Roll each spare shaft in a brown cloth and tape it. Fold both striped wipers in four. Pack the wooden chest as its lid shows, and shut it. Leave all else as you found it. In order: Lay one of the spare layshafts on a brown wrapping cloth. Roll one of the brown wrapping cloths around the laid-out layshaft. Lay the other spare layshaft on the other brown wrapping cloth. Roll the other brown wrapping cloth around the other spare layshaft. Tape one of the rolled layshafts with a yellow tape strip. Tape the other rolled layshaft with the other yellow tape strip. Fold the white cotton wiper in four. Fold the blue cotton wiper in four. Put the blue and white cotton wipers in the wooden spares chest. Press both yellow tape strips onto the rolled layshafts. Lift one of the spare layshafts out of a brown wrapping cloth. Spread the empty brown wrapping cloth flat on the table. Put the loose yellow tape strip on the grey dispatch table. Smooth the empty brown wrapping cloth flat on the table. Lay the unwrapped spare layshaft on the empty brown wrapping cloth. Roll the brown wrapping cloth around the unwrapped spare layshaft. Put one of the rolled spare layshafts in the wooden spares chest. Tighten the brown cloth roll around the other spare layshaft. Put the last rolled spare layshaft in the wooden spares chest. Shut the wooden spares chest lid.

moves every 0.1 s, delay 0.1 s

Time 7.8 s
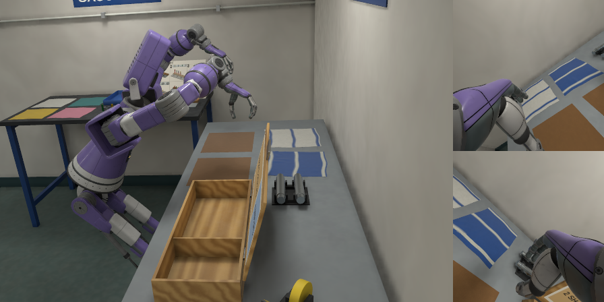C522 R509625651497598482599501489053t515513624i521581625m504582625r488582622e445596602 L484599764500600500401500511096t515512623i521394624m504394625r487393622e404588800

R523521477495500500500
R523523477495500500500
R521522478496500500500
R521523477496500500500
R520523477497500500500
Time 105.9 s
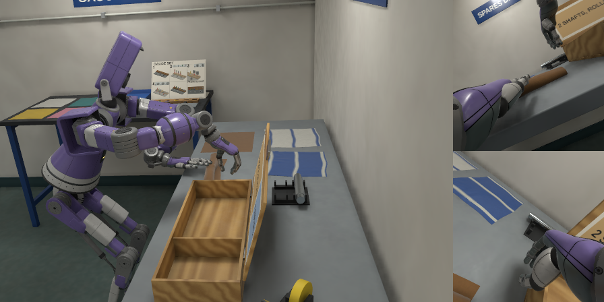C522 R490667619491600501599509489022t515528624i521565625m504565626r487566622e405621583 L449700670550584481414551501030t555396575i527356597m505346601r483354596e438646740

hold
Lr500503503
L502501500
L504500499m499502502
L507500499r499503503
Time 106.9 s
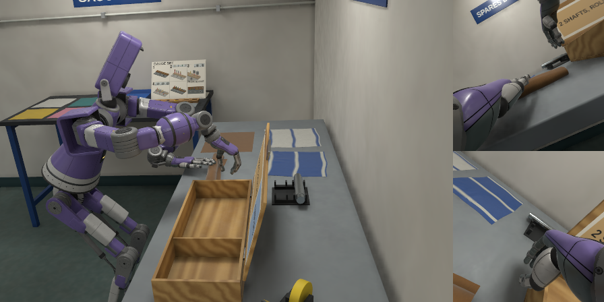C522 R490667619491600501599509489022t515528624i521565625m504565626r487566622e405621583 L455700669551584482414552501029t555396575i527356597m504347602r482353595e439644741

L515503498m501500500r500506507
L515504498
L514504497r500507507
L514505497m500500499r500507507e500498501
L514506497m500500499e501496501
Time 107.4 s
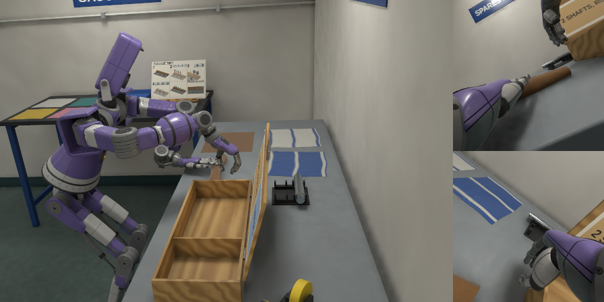C522 R490667619491600501599509489022t515528624i521565625m504565626r487566622e405621583 L462700669551584482415552501030t555396575i527356597m505346602r482354596e439642743

L514506497m500500499
L514506497m500500498
L513506497m500500498
L514506498m500500497
L514505498m500500496
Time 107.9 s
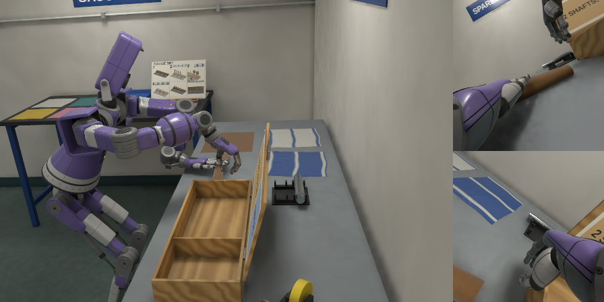C522 R490667619491600501599509489022t515528624i521565625m504565626r487566622e405621583 L470700667551584482415553501030t555396575i527356597m505346602r483356598e439641743

L513504498m500499496r499504505e500497500
L511504497m500500501
L508504498m500498500
L506504499m500501503
Lt501500500m500501502
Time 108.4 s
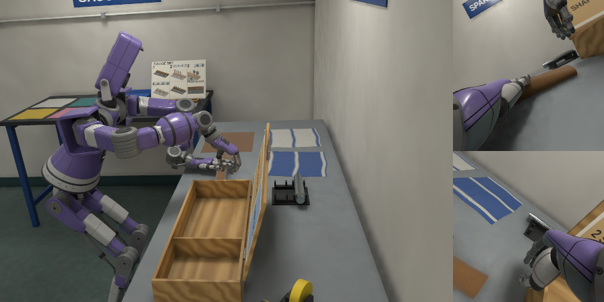C522 R490667619491600501599509489022t515528624i521565625m504565626r487566622e405621583 L476701667551584482415552502030t555396574i527356597m505345600r482356598e439640743

hold
Lr500503504
hold
Lt501501500
L499505499t501500500
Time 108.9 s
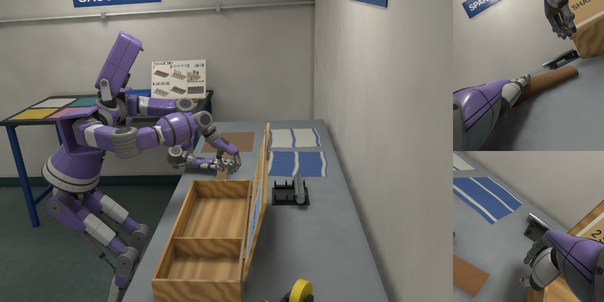C522 R490667619491600501599509489022t515528624i521565625m504565626r487566622e405621583 L477701667551584482415552502029t556396574i527356597m505346602r482354597e439640743

Lt499500500
hold
Lr501506506
hold
hold
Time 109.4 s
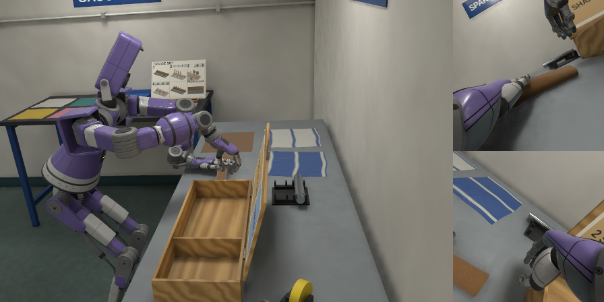C522 R490667619491600501599509489022t515528624i521565625m504565626r487566622e405621583 L477701667551584482415552502029t555396574i527356597m505346602r483356599e439640743

hold
Lr500503503
Lt501500501r500502503
hold
L500504500r500502503
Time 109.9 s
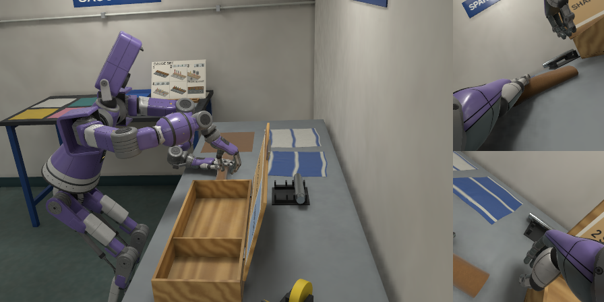C522 R490667619491600501599509489022t515528624i521565625m504565626r487566622e405621583 L477701667551584482415552501029t556396574i527356597m505346602r483355597e439640743

L502504499t501501500
L505505499t500500501
L507504498
L509504498
L511504498t499500500
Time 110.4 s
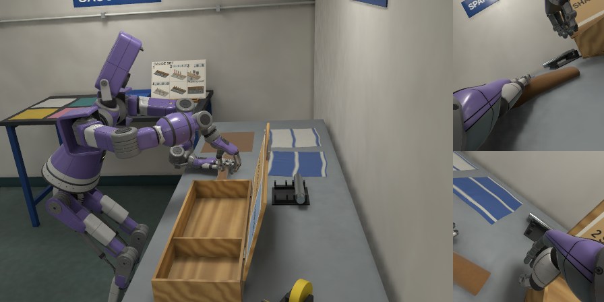C522 R490667619491600501599509489022t515528624i521565625m504565626r487566622e405621583 L479701666551584482415552501030t556396574i527356597m505346602r483355598e439640743

L513504497e501497498
L514503497r499503503
L514503497
L514503498
L514503498r500501500
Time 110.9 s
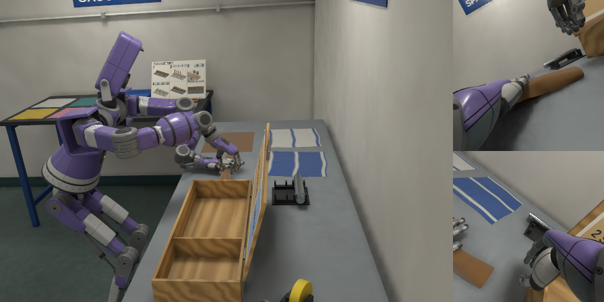C522 R490667619491600501599509489022t515528624i521565625m504565626r487566622e405621583 L486700665550584481414551501029t555395573i527356597m505346602r482358601e440639742

L514503498t500501502r500498498
L514503498t500501503r500497497
L512503498r500497497e500498496
L510503498t500502503e500498495
L508504500
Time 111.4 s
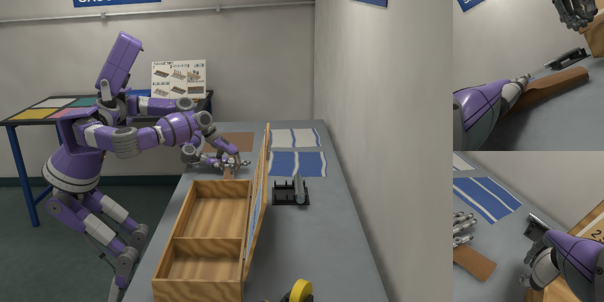C522 R490667619491600501599509489022t515528624i521565625m504565626r487566622e405621583 L493700664550584481414551501029t556396574i527356597m505346602r482356598e440638741

L505504500
Lt499501502
Lt500501502
hold
hold
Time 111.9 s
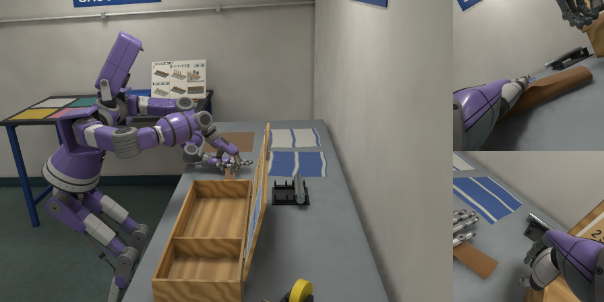C522 R490667619491600501599509489022t515528624i521565625m504565626r487566622e405621583 L494700665550584481414551501030t555396575i527356597m505346602r482355598e440638741

Lt499501502
Lt498500501
hold
Lt498500501
Lt497500501
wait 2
L500500500t498500501
L500496500t498500501
L501488500t498500501
L501481500t500499500
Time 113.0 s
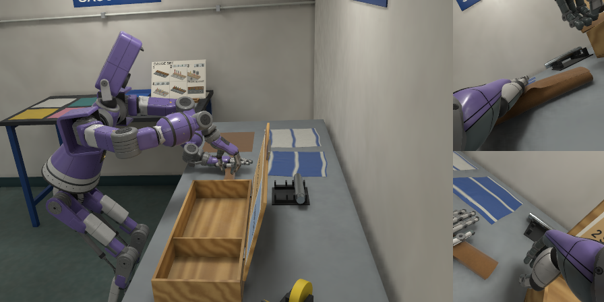C522 R490667619491600501599509489022t515528624i521565625m504565626r487566622e405621583 L494699665549585481414551501029t551396575i527356597m505346602r482355598e440637741

R500500500 L500475503502500502500t502500499e502479506
L500472506503501505500t505501499e502473507
L500472509503501506500t504501499e500473513
L500474512503501506500e499477514
L499476515503501506500e497475518
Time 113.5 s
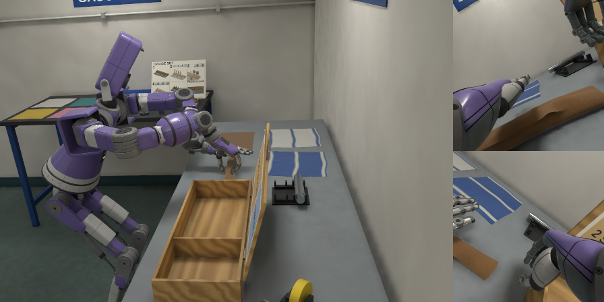C522 R490667619491600501599509489022t515528624i521565625m504565626r487566622e405621583 L494686667544588484411545504029t555396574i527356597m505346602r482355598e440628745

L498478518504501506500
L499477519504501506500
L498482521504500507500
L499481522503500507500
L499483523503500507500
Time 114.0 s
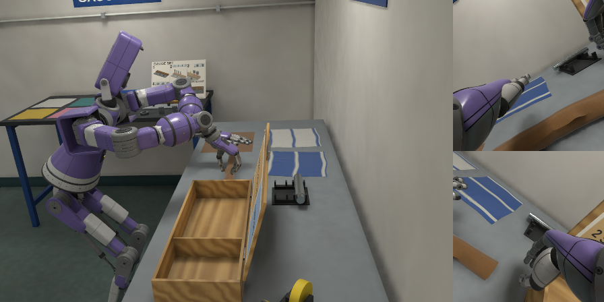C522 R490667619491600501599509489022t515528624i521565625m504565626r487566622e405621583 L493675677534593488406535507030t556396574i527356597m505346602r482355598e438616754

L499484524503501507500
L498486524504501506500e491484518
L498486525504500506500e490484518
L498488525503500506500e490488518
L498488527503500506500e489489520
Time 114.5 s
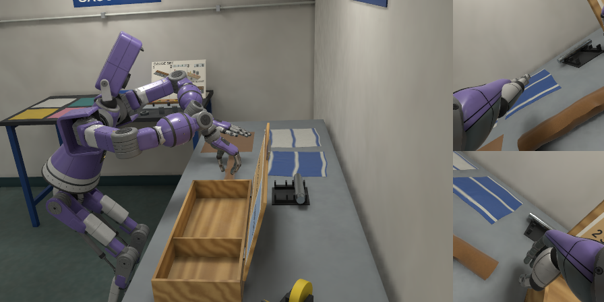C522 R490667619491600501599509489022t515528624i521565625m504565626r487566622e405621583 L491668690523597493403523509030t556396574i527356597m505346602r482355598e433609764

L498491527503500506500
L498492526503500505500
L498493527503500505500
L498495525502500505500
L499497522502500504500
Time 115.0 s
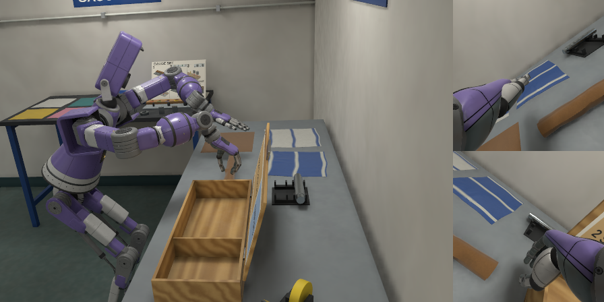C522 R490667619491600501599509489022t515528624i521565625m504565626r487566622e405621583 L489663704513599498401513510030t556396574i527356597m505346602r482355598e427605775

L499498516502500503500
L499499512e495496505
L499499506501500501500
L500500502500500501500
hold
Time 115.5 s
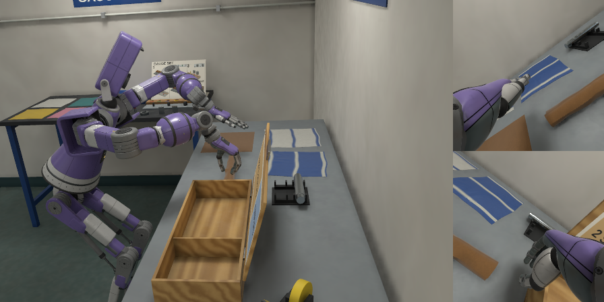C522 R490667619491600501599509489022t515528624i521565625m504565626r487566622e405621583 L488662710509600499401509511030t556396574i527356597m505346602r482355598e423604779

hold
L500500500
B503503500
B508507500
B515513500
B520519500
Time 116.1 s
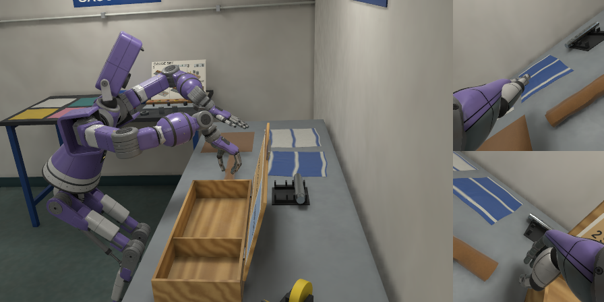C522 R491667620491600501599509489022t515528624i521565625m504565626r487566622e407621584 L489662711509600499401509511030t556396574i527356597m505346602r482355598e425604780

B526524501
B530528501
B534531501
B537534500
B540537500
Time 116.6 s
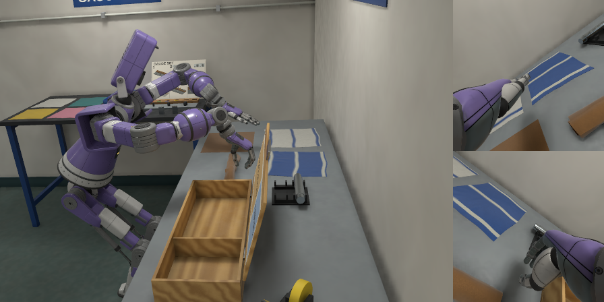C522 R506667631491600501599509489022t515528624i521565625m504565626r487566622e422621595 L504662722509600499401509510030t556396574i527356597m505346602r482355598e439604792

B541539501
B541538501
B542538501
B540537500
B539536501
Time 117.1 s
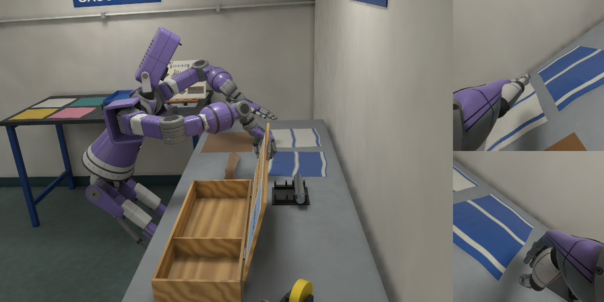C522 R530667649491600501599509489022t515528624i521565625m504565626r487566622e445621612 L527663740509600499401509510030t556396574i527356597m505346602r482355598e462604809

B535532501
B531528501
B527525500
B521520500
B516515500
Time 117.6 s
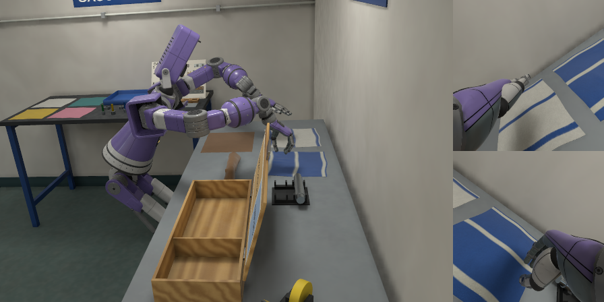C522 R549667664491600501599509489022t515528624i521565625m504565626r487566622e464621626 L546663754508600499401509510030t556396574i527356597m505346602r482355598e481604823

B510509500
hold
hold
hold
hold
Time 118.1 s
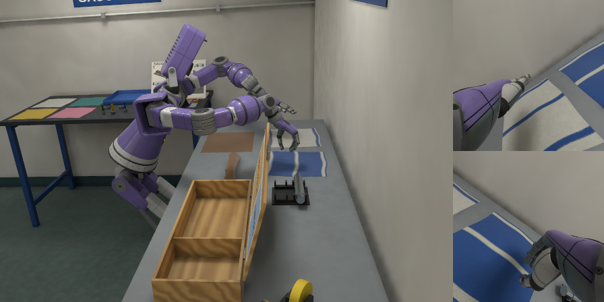C522 R554667667491600501599509489022t515528624i521565625m504565626r487566622e469621630 L551663758509600499401509510030t556396574i527356597m505346602r482355598e486604827

hold
hold
hold
hold
R500500496499500500500t500495500i500506500m500506500r500505500
R501499491498500500500t500489500i500511500m500511500r500511500
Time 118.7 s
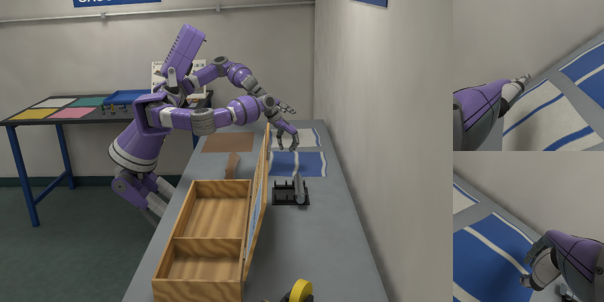C522 R554667667491600501599509489022t515528624i521565625m504565626r487566622e469621630 L551663758509600499401509510030t556396574i527356597m505346602r482355598e486604827

R502499485497501499500t500485500i500515500m500514500r500514500
R502498480496501499500m500511500r500511500
R502499476495501499500
R502499472494502499500
R501499471494502499500
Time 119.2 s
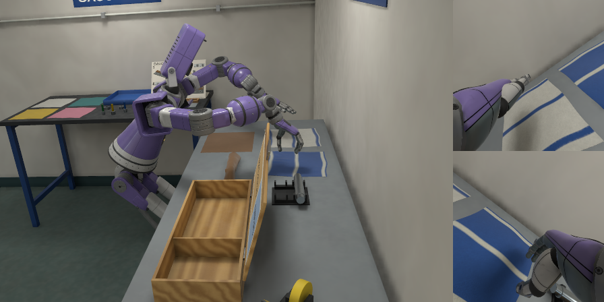C522 R555667659492600495599507488053t515513625i521580625m504581626r487581622e468621629 L551663758509600499401509510030t556396574i527356597m505346602r482355598e486604827

R501499471494502499500
R501499470493501499500
R501500471493501499500
R500500471493502499500
R500500471494502499500
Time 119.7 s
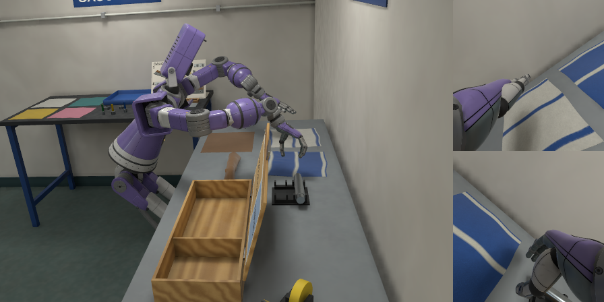C522 R557666642494598483599503484054t515513624i521581625m504581626r487581622e465621626 L551663758509600499401509510030t556396574i527356597m505346602r482355598e486604827

R500500471494501499500
R499501470495501499500
R499502470496502500500
R499503470496502500500
R499505471497501501500
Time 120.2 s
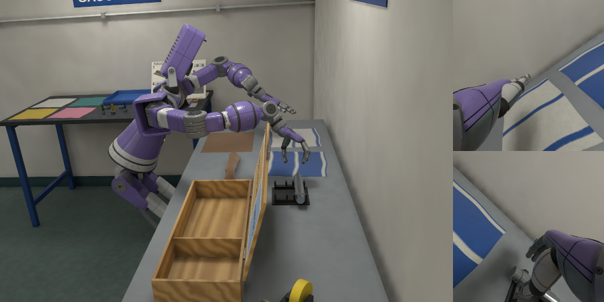C522 R557666628495597476598500481054t515513624i521581625m504581626r487581622e463622625 L551663758509600499401509510030t556396574i527356597m505346602r482355598e486604827

R498506471497501501500
R498506473497502500500
R498505477
R498505483498501500500
R499503488
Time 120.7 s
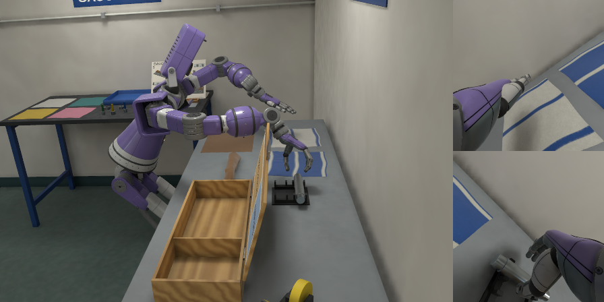C522 R557669614494595471598500479054t515513624i521581625m504581626r487581622e461623624 L551663758509600499401509510030t556396574i527356597m505346602r482355598e486604827

hold
R500500498
hold
hold
R500502498
R500503496
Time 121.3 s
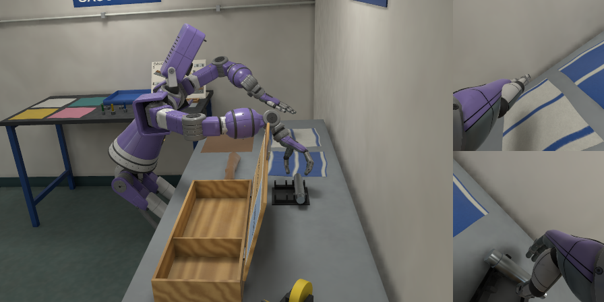C522 R557670610494595470598500478054t515513624i521581625m504581626r487581622e461624623 L551663758509600499401509510030t556396574i527356597m505346602r482355598e486604827

R500506494
R500507492
R500510490
R500512490
R499514491
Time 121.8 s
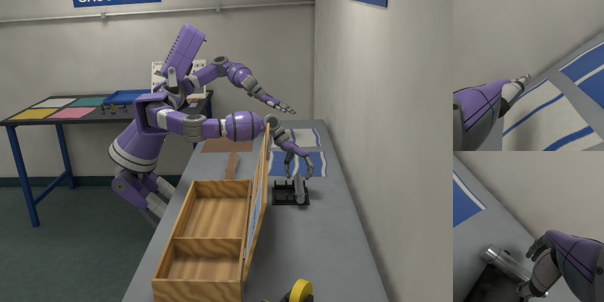C522 R557674606493595470598500478054t515513624i521581625m504581626r487581622e461625623 L551663758509600499401509510030t556396574i527356597m505346602r482355598e486604827

R499514491
R499514492
R499515494
R499514495e500502500
R499513496
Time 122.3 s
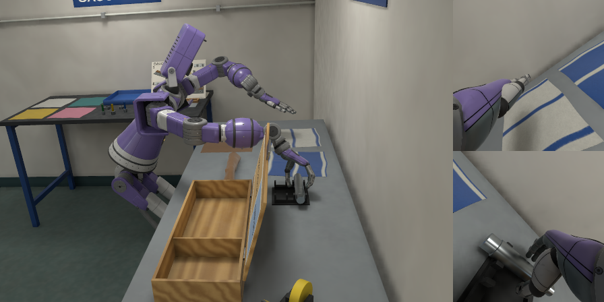C522 R556681602493595470598500478054t515513624i521581625m504581626r487581622e461628623 L551663758509600499401509510030t556396574i527356597m505346602r482355598e486604827

R500509497
R500507499
hold
R500501500
hold
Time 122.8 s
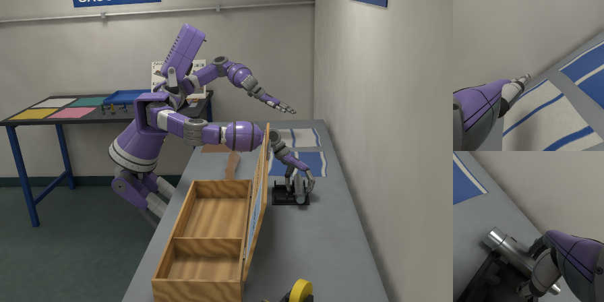C522 R556685601494595470598500478054t515513624i521581625m504581626r487581622e462629623 L551663758509600499401509510030t556396574i527356597m505346602r482355598e486604827

hold
Rt500507500i500495500m500494500r500495500
hold
Ri500495500m500494500r500495500
Rt500505500i500495500m500494500r500495500
Rt500504500i500495500m500494500r500495500
Rt500504500i500495500m500494500r500499500
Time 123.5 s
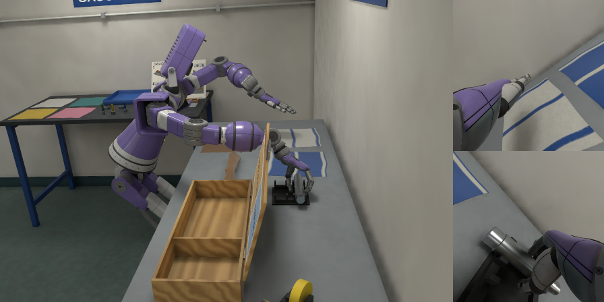C522 R556685601494595470598500478039t515520625i521574625m504573626r487576622e462629623 L551663758509600499401509510030t556396574i527356597m505346602r482355598e486604827

Rt500504500i500495500m500500499r500501500
Rt500504500i500495500
Rt500505500i500495500
Rt500505500i501500500
Rt500505500i500501500
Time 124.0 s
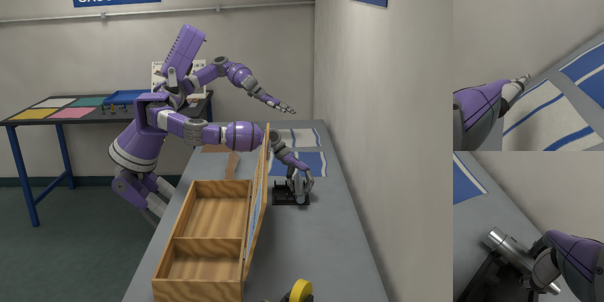C522 R556685601494595470598500478030t515526625i521568626m504574625r487576622e462629624 L551663758509600499401509510030t556396574i527356597m505346602r482355598e486604827

Rt500501500i500498500r500499500
Rt501511497i499490498m500496499r500497499
Rt502522492i499483495m500492498r500496499
Rt503529488i499480493m500490497r501495499
Ri499482494
Rt503528489m501491498r501495499
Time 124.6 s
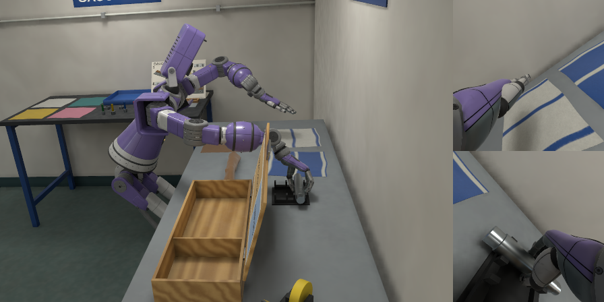C522 R556685601493595470598500479024t516530624i521566625m504572625r487575621e462629623 L551663758509600499401509510030t556396574i527356597m505346602r482355598e486604827

Ri500482494r500495499
hold
Rm500491497
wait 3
R500496501
R500495501
hold
hold
R500494501
R500492501
R500488502
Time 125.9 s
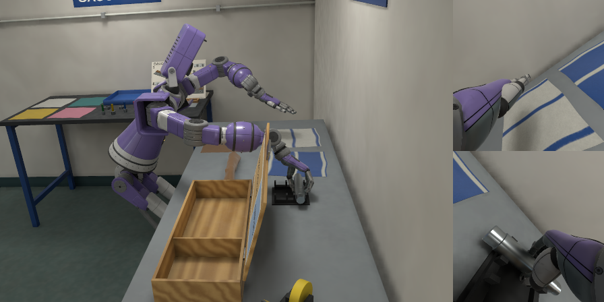C522 R556685601493595470598500479023t516531624i522565625m504571625r488575621e461629623 L551663758508600499401509510030t556396574i527356597m505346602r482355598e486604827

R500485502
R499482503
R500483503
R501479503
R500481502t499528489m500493498r500497500
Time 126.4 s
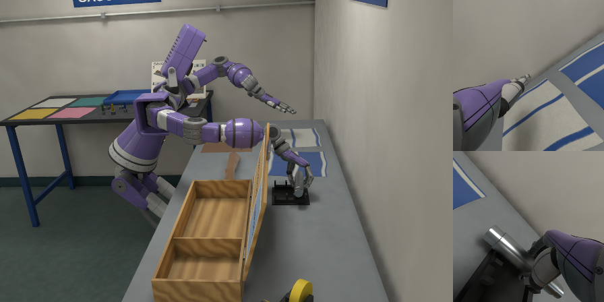C522 R556679602493595470598500478023t518531624i522566625m504570624r488573621e461627623 L551663758509600499401509510030t556396574i527356597m505346602r482355598e486604827

R500485502
R499491502
hold
hold
hold
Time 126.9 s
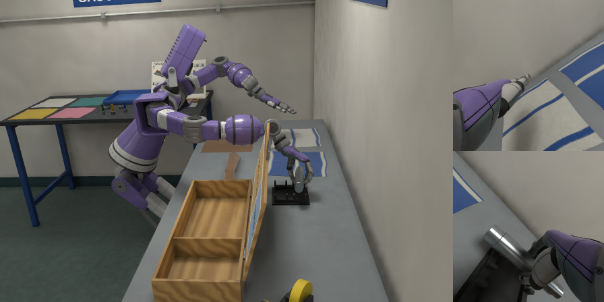C522 R557676602493595470598500478023t518531624i522566625m504570625r487573621e461626623 L551663758509600499401509510030t556396574i527356597m505346602r482355598e486604827

hold
Rt498527489r501496500
hold
R499496501
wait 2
R499495502
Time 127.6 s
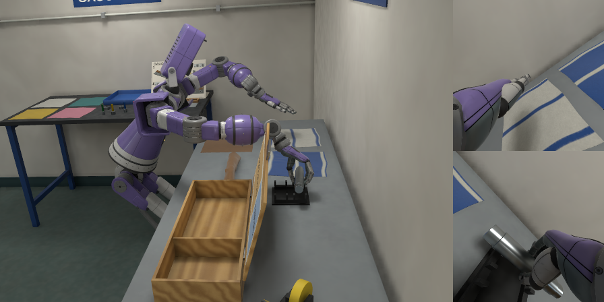C522 R556677602493595470598500478023t518531624i522566625m504571625r488573622e461626623 L551663758509600499401509510030t556396574i527356597m505346602r482355598e486604827

hold
Rt497527489r500495499
R499492504 L499499502
R499489508 L500499504
R500484513 L500498506
R500481517 L500497507
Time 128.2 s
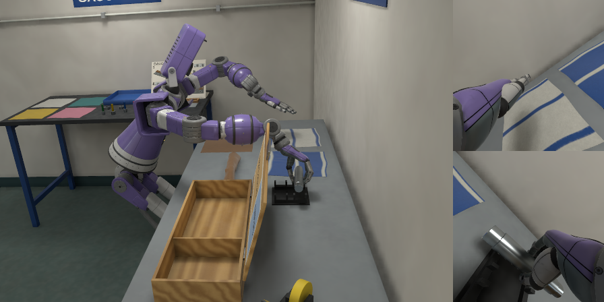C522 R556675604493595470598500478023t517531624i522566625m504571625r488573622e461625623 L551663759508600499401509510030t556396574i527356597m505346602r482355598e486604828

R500481523 L500497509
R499483528 L500497510
R499486530 L499497510
R500488532 L499496510
R500489532 L500496511
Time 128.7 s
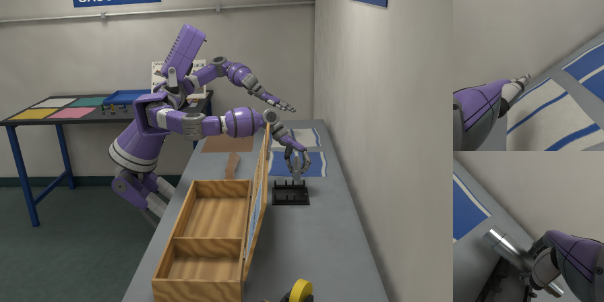C522 R556669616493595470598500478023t517531624i522566625m504571625r488573622e461622623 L551661763509600499401509510030t556396574i527356597m505346602r482355598e483605831

R500490532 L500497511
R499491532 L499497510
R499492532 L498497510
R499492532 L499497510
R499493532e508494506 L499498511
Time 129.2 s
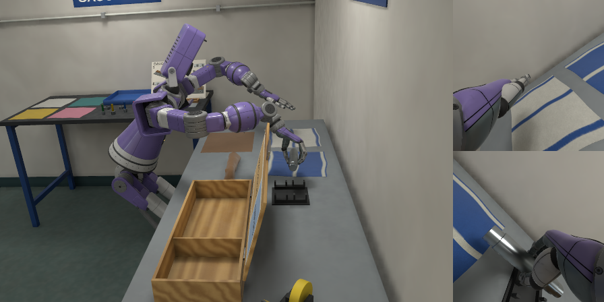C522 R555667630493595470598500478023t517531624i522566625m504571625r488573622e463621625 L551660767509600499401509510030t556396574i527356597m505346602r482355598e481605834

R498494532e508494507 L499497511e494499506
R498494532e510495508 L498497510
R497494532e510495508 L498496510
R497495532e508497507 L498498510
R496495531t497527489e509496508 L498498510
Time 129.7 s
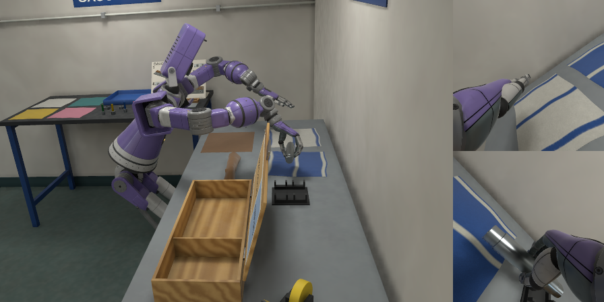C522 R554666646493595470598500478023t517531624i522566625m504571625r488573622e467619628 L551659773509600499401509510030t556396574i527356597m505346602r482355598e478605837

R495494531 L498497510
R494495531 L498497510
R493496532 L497499510
R492496531 L498498510
R492495531 L498497510500500501500
